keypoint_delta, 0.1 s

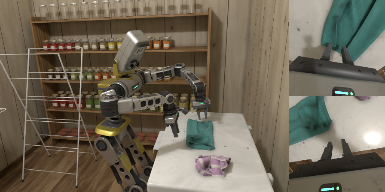R 143 579 1184, 23 97 9, -29 16 -94, 30. L 353 635 1507, 13 99 -1, -99 13 0, 31. Base. Camera 1535, -1 30 95, 100 4 0

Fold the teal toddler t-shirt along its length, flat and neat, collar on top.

R500500500 L511511498487498497487504506 B500500500
